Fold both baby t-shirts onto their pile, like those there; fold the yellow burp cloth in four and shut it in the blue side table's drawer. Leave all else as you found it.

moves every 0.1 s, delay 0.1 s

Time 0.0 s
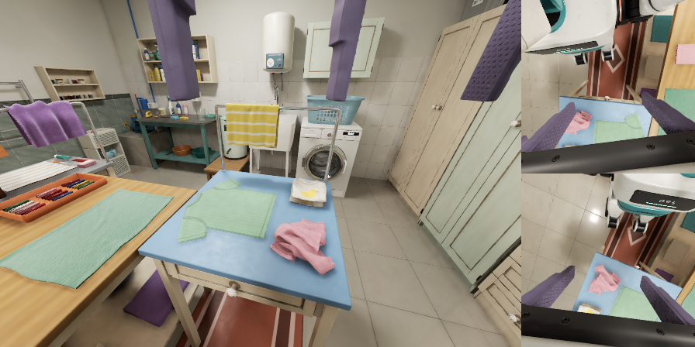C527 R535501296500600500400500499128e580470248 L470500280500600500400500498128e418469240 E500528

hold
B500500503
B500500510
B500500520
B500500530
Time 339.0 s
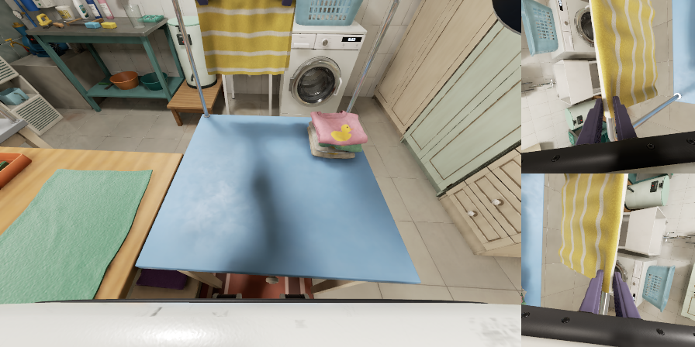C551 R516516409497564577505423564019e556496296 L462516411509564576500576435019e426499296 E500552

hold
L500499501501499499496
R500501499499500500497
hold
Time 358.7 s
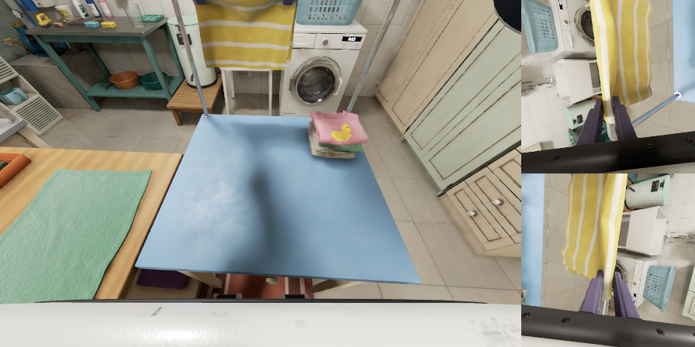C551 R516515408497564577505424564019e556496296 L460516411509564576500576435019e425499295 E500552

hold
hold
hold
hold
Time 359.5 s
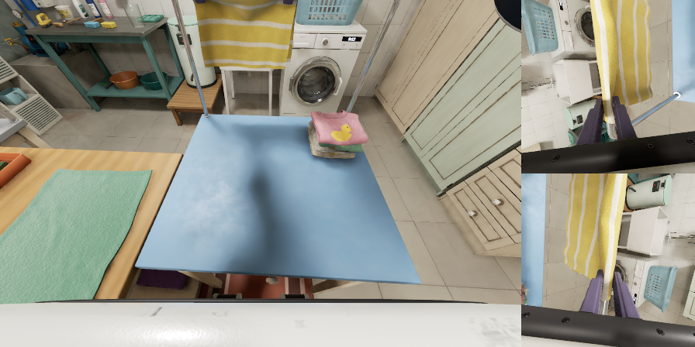C551 R516515408497565576505424565018e556496296 L460515410509564576500576435019e424499295 E500552

hold
L500496498501499499500
R500496499501501500500
hold
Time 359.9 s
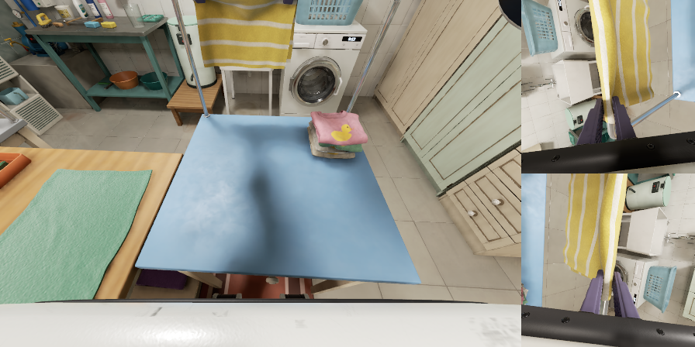C551 R516515408496565576505424565018e557495296 L460515410509564576499576435018e424499295 E500552

hold
hold
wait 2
R501496498501501501508 L500496498501499499508
hold
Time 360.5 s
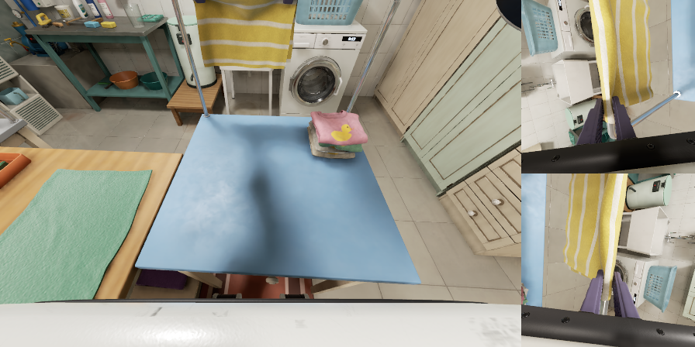C551 R516515408497565576505424565018e556495296 L460515410509564576499576435018e424499295 E500552

hold
L500495498
R500496498
R500496498501500500500
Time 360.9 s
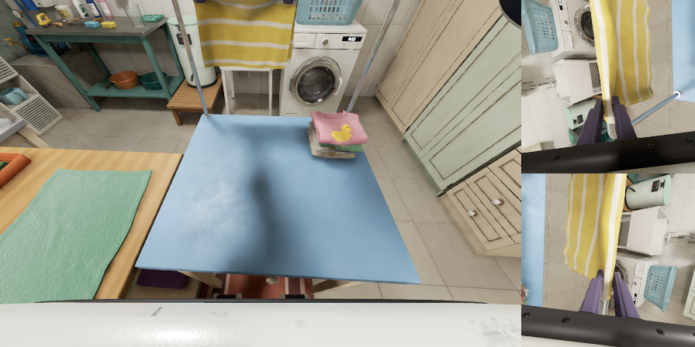C551 R517515408497565576505424565019e557495296 L460515410509564576500576435019e424499295 E500552

L500496498
hold
hold
hold
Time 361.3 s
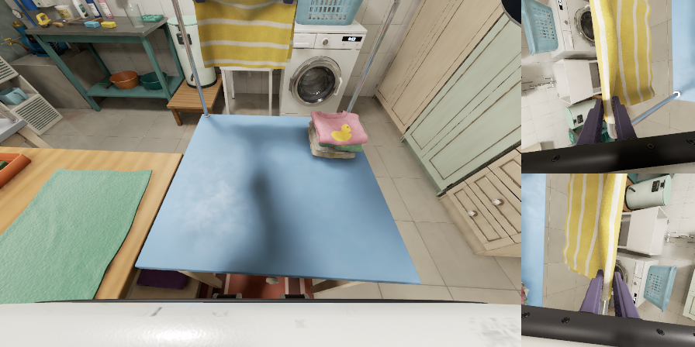C551 R516515407497565576505424565019e557495296 L460515410509564576500576435019e424499295 E500552

hold
L500496499
R500496498
L500496498
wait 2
R500497499
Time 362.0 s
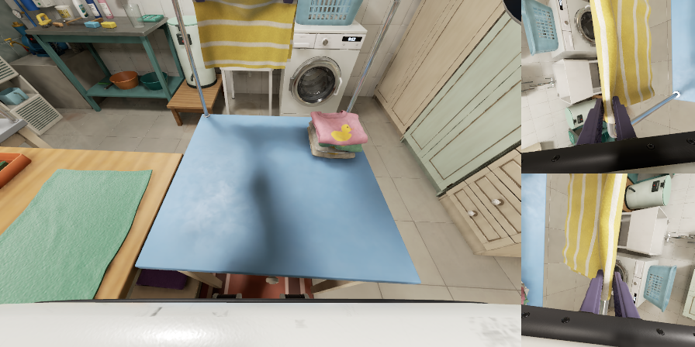C551 R516515407497565576505424565018e557495296 L460515409509564576500576435019e424499295 E500552

L500499501501500500508
R501500501501500500508 L500500502500500500508
R501502502500500500508 L500502502500500500500
L500504502500500500508
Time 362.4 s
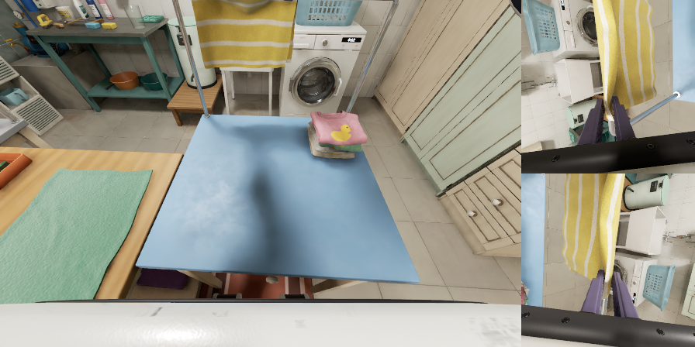C551 R516513407497564577506423564016e558495296 L460513409509564576501577436017e424498295 E500552

L499506503500500500508
R500505503 L499506503499500500508
R500504503 L500506502499500501508
L500507502499500501508
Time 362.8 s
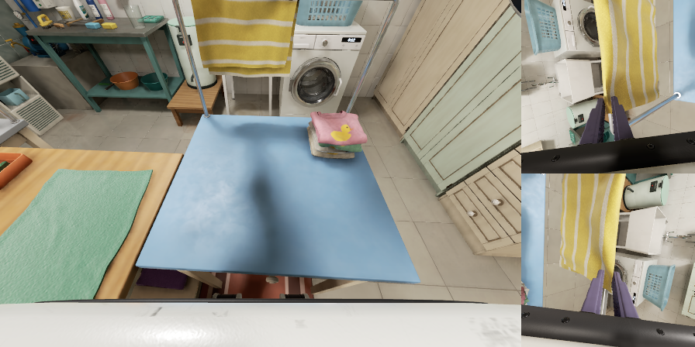C551 R516513407497564577506424564016e557495296 L460512409509563577501577436014e424498295 E500552

R500504503500500500508 L500507502499500500508
L500506503499500500508
R500503503500500499508 L500506503499500500508
L500507502499500501508
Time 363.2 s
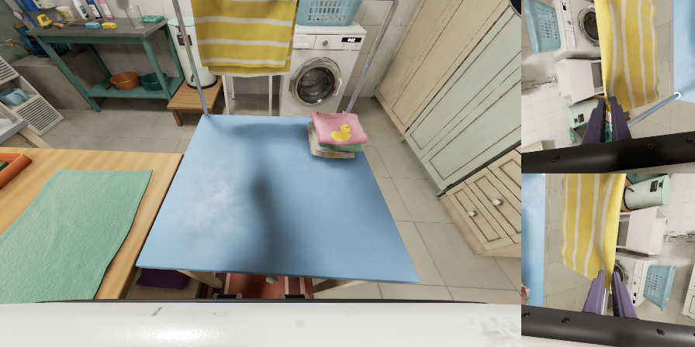C551 R516513407497564576506424564014e557495296 L460512410509563577501577436010e424498295 E500552

R500504503500499500508 L499507502499500501508
L499507502499500500508
R501505503500500500508 L500507502499500500508
L500507502499500500508
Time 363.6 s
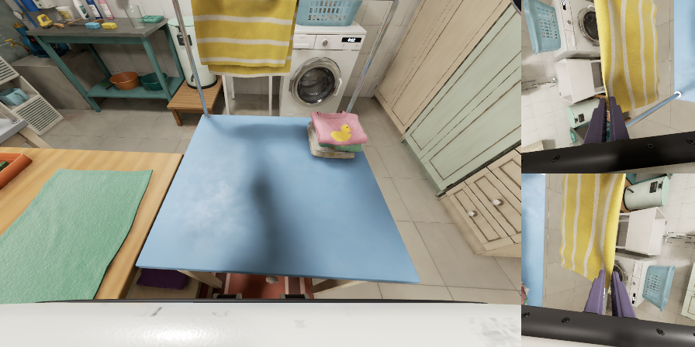C551 R516513407496564577506424564012e557494296 L460512410509563577501577436006e424498295 E500552

R501506503500500500508 L500507502499500500508
L500507502499500501508
R500506503499500499508 L500507502499500501508
hold
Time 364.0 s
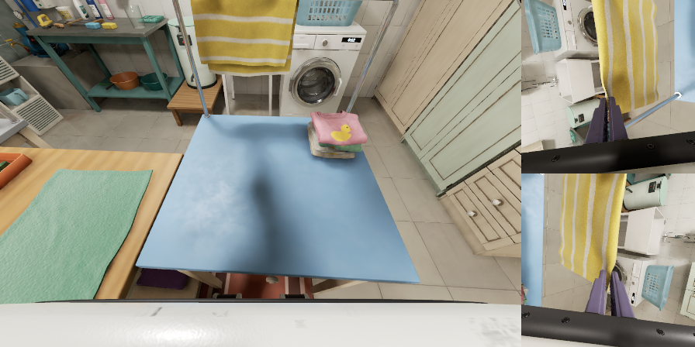C551 R516512407496563577506423563009e558494296 L460512410509563577501577437004e424498295 E500552

R500507502499500500508
hold
hold
hold
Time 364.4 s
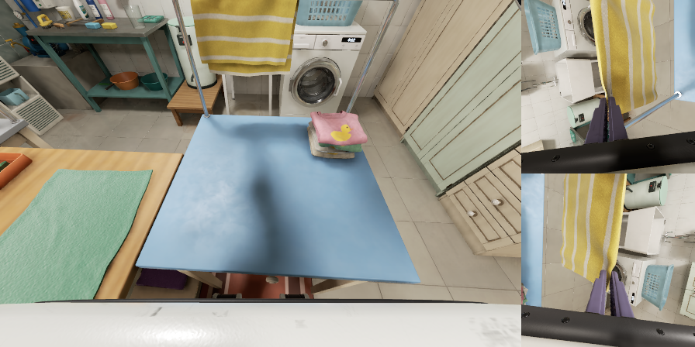C551 R517512407497563577506423563008e558494296 L460512409509563577501577437004e424498295 E500552

hold
hold
hold
hold
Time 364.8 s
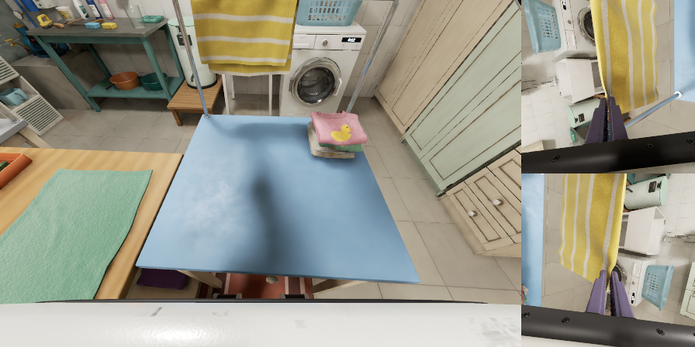C551 R517512407497563577506423563008e558494296 L460512409509563577501577437004e424498295 E500552

R500506503499500500490 L500506502499501500490
hold
R500506502 L500506502499500500500
R500505502 L500505502
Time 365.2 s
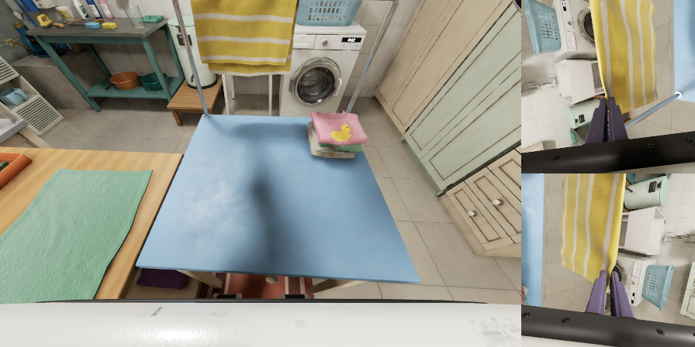C551 R517512407497564577506423564007e557494296 L460512409510563577501577437004e424498295 E500552

hold
R500506501 L500504502
R500504500 L500503500
R500502498 L500501498
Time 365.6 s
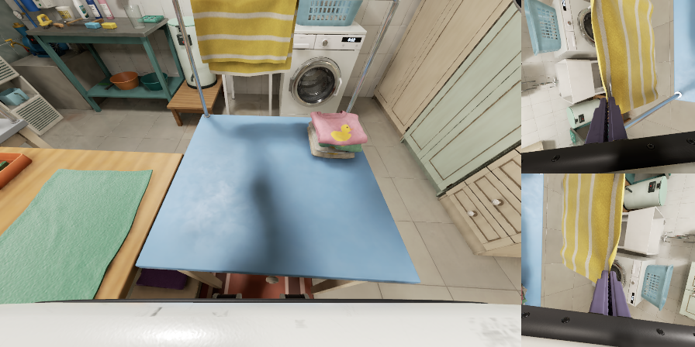C551 R517512407497563577506423563002e557494296 L460512409509563577501577436003e424498295 E500552

R500501496 L499499497
R500499495 L499498495
R499497495 L500497495
R499497495 L500496496
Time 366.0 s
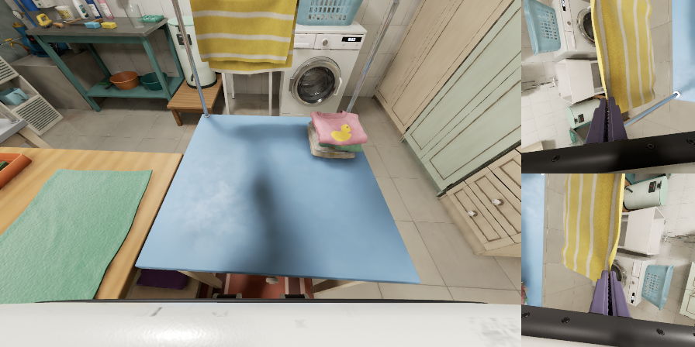C551 R517511405497564577506423564002e558493295 L460511408509564577501577436003e423497294 E500552

R500497495 L500496496
R501496496 L500496496
R500497498
hold
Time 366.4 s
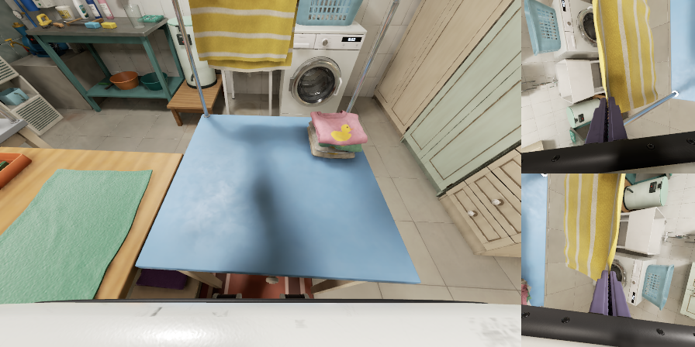C551 R517509404497564577506423564002e559492294 L460509406509564577501577436003e422496293 E500552

hold
hold
hold
hold
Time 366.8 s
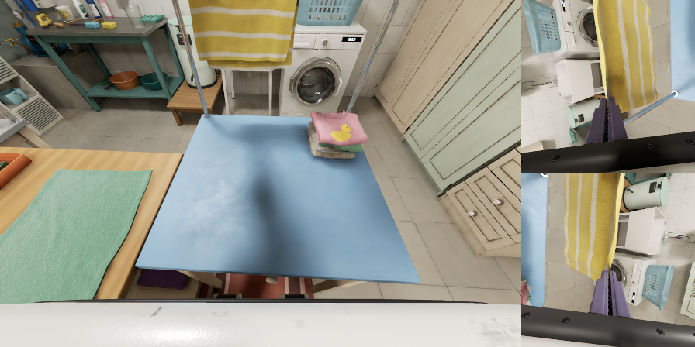C551 R516509404497564577506424564002e559492294 L460509406509564576501577436003e422496293 E500552

hold
hold
hold
hold
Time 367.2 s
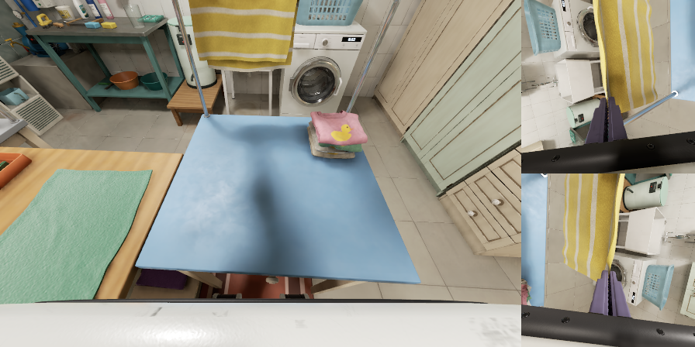C551 R516509404497564577506424564002e559492294 L460510406509564576501577436003e422496293 E500552

hold
hold
hold
hold
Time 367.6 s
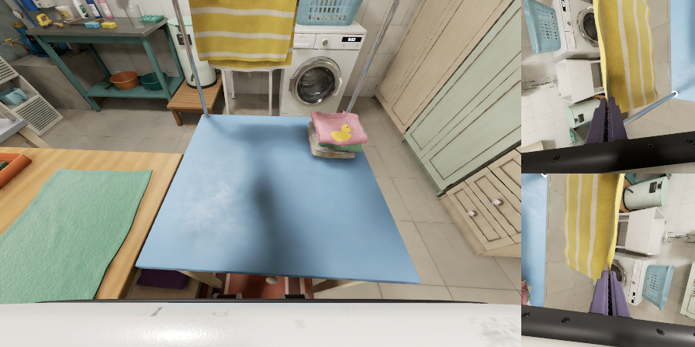C551 R516509404497564577506424564002e559492294 L460510406509564576501577436003e422496293 E500552

hold
hold
hold
hold
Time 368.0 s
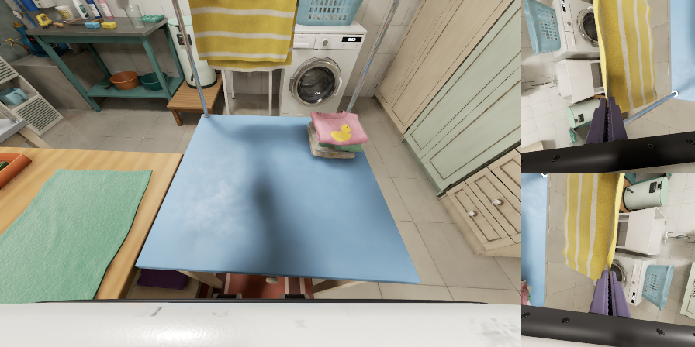C551 R516509404497564577506424564002e559492294 L460510406509564576501577436003e422496293 E500552

hold
hold
hold
hold
hold
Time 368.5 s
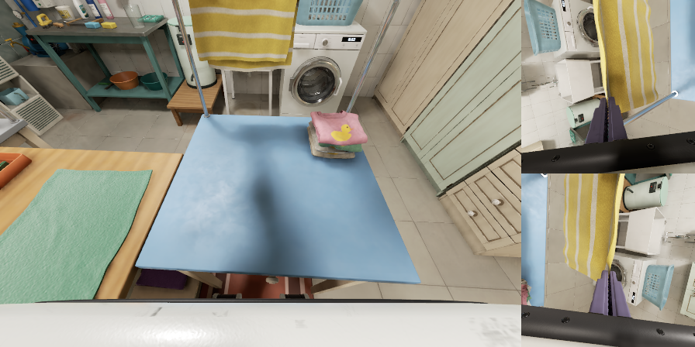C551 R516509404497564577506424564002e559492294 L460510406509564576501577436003e422496293 E500552

hold
hold
hold
hold
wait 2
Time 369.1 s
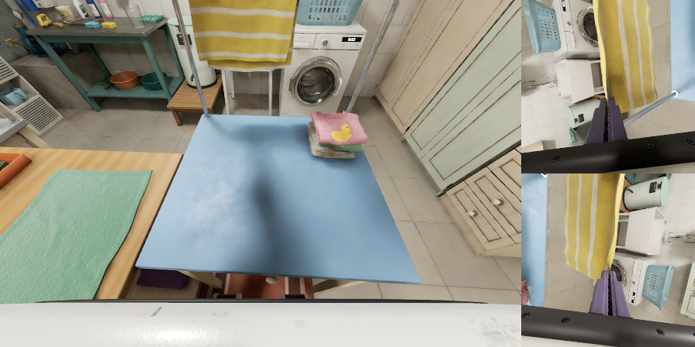C551 R516509404497564577506424564002e559492294 L460510406509564576501577436003e422496293 E500552

hold
R500492497501500500500 L500492496501500500500
R500485494502500500500 L500485493502500499500
R500481492503500501500 L499481491503500499500
R499482492503499501500 L499482492503500499500
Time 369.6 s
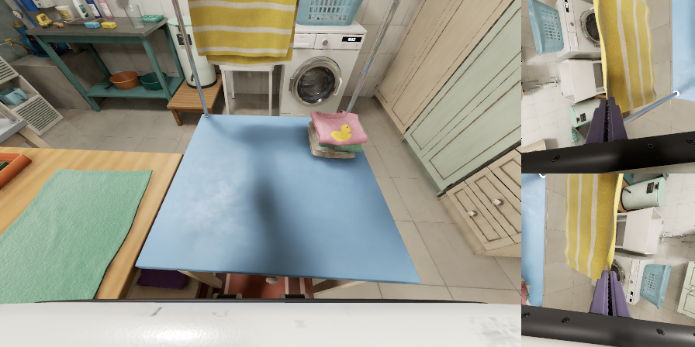C551 R516505402496562578506422563002e560490293 L460505404510562578501578438003e420495292 E500552

R500483493503499500500 L500482493502500499500
R500483493503500500500 L500482493502501499500
R499482493502500501500 L500482492503501499500
R500482493502500501500 L499483492503500499500
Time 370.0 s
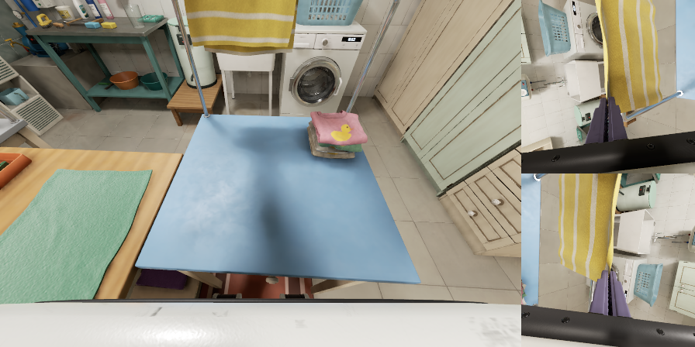C551 R516497399495559581506419559002e563487291 L460497401511559580502580441003e418492290 E500552

R500483493503500501500 L500483493503500499500
R500484492503500501500 L500483492503500499500
R500484491503500500500 L499484491
R500484491 L500485491502500500500
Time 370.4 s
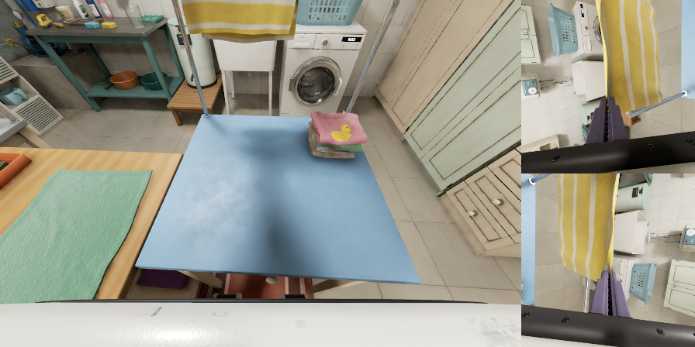C551 R516490395494555583507417556002e565484288 L460490397512555583503583444003e415490287 E500552

R501485491502500500500 L501485490503500500500
R500485490503500500500 L500486490503500500500
R500486490503500500500 L500486490502500500500
R500486490502500500500 L500486490502500500500
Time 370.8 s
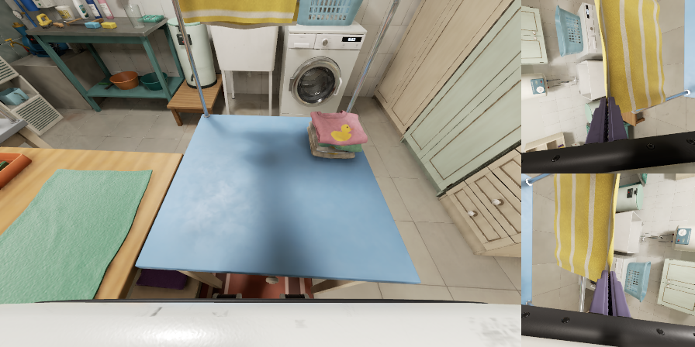C551 R516483391495552585507415553002e567481285 L460483393512552585503585447003e413487285 E500552

R500487490502500500500 L501486490502500500500
R501487490502500500500 L500486490502500499500
R501486490502500500500 L500487489502500499500
R500487490502500500500 L500488489502500500500
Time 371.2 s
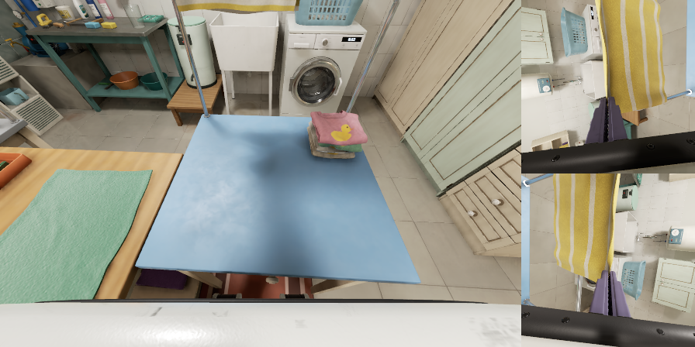C551 R517477386495550587507414550002e569478283 L460477388512549586504586450003e412485282 E500552

R500490489502500500500 L501489489503500500500
R501492488502500500500 L502492489
R502495488 L502495488
R503498487 L502498487
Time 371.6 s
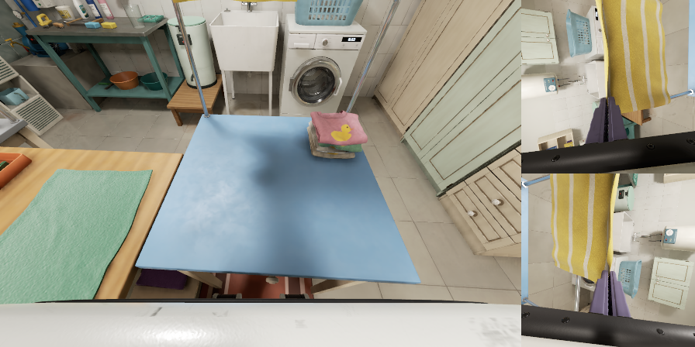C551 R517473381495547588507412547002e571476280 L461473383512547588504588453003e409484279 E500552

R503502486499500500500 L503502486
R504504486 L504504486499500500500
R504504486499500500500 L504505486
R504505485 L504505486499500500500
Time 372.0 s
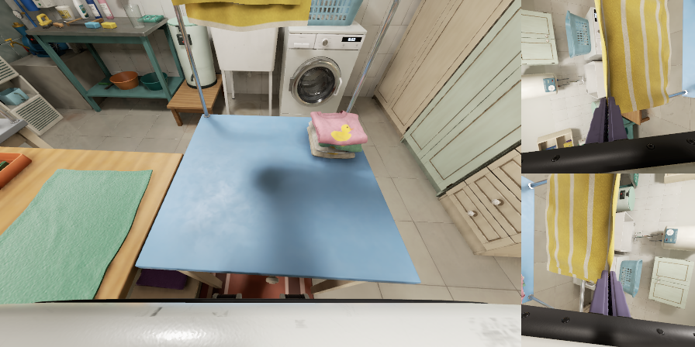C551 R518474375495548588507412548002e576474277 L462474377512547587504588452003e407483277 E500552

R504506485499500500500e511497491 L503506486499500501500e495497493
R504507486499500500500e510497492 L504507486498500500500e495497493
R504508487498500500500e511499494 L504508486
R504510488 L504510487499500500500
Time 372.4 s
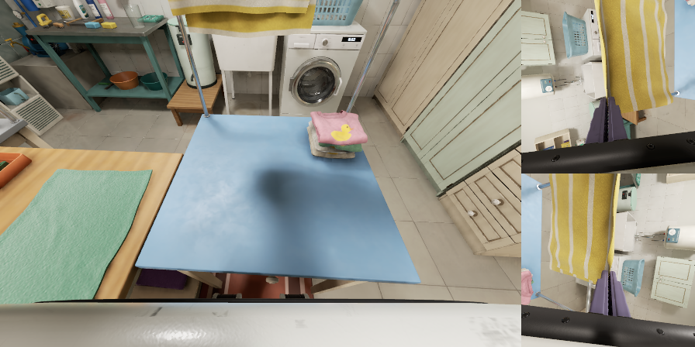C551 R520476369495549587507413549002e582473274 L464476371512549587504587451003e404482274 E500552

R504513489498500500500 L504513489498500500500
R504515490498500500500 L504515491497500500500
R505518492497500500500 L505518492497500501500
R505520493497500500500 L505520493497500501500
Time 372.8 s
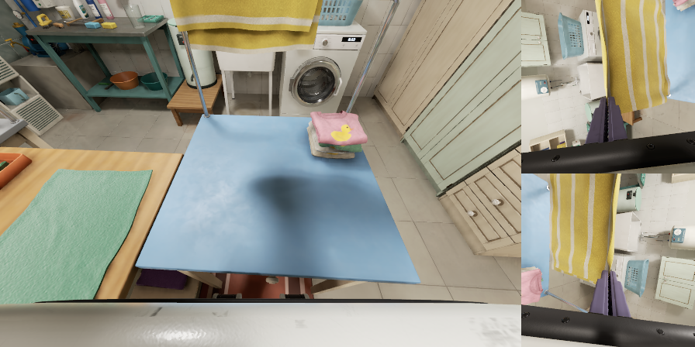C551 R522482364494551586507414551002e587474272 L466483366512551585504585448003e401483273 E500552

R505520493497500500500 L504520493497500500500
R504520493497500500500 L504520493
R504521493497500500500 L504521493498501500500
R505521493497500500500 L504521493497501500500
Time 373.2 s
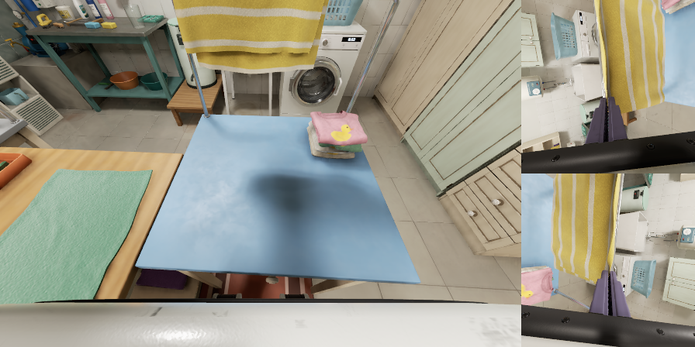C551 R524492361494555584507417555002e591476272 L468492362512554583503584445003e399485273 E500552

R505521493497500500500 L504521494497500500500
R504521493497500500500 L505521493497500500500
R504520494497500500500e508504498 L505520493497500500500
R504520494497500500500e508504497 L504520494497500500500
